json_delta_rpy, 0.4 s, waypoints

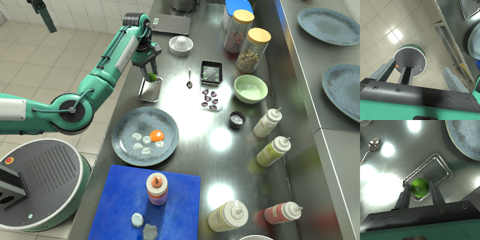R 744 -275 73, 5 -24 -97, -96 -27 1, 42. L 493 -91 304, 0 0 -100, 0 -100 0, 110. Camera 435 -794 672, 38 38 -84, 78 -62 7

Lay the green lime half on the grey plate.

{"right": {"position": {"x": -79.6, "y": -81.6, "z": 0.5}, "rotation": {"roll": 0.5, "pitch": -0.1, "yaw": 24.8}, "grip": 0.36}, "left": {"position": {"x": -0.4, "y": -0.6, "z": 0.1}, "rotation": {"roll": 0.0, "pitch": -0.1, "yaw": 0.0}}}
